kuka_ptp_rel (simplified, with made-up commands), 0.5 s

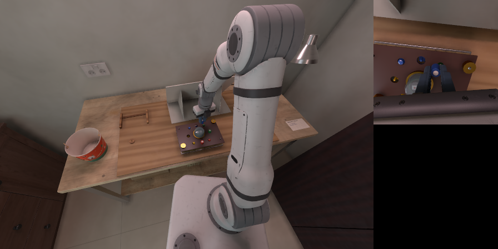R joints -14 26 122 0 32 -15, 485 106 919, 0 0 -100, 49 -87 0, 16. Torso joints 521. Base. Head 5 54. Camera -4 156 1543, 59 5 -81, 8 -100 0

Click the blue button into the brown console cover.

PTP_REL {A1 -3.64, A2 1.86, A3 0.05, A4 0.05, A5 -1.93, A6 3.59}
GRIP(0.0)
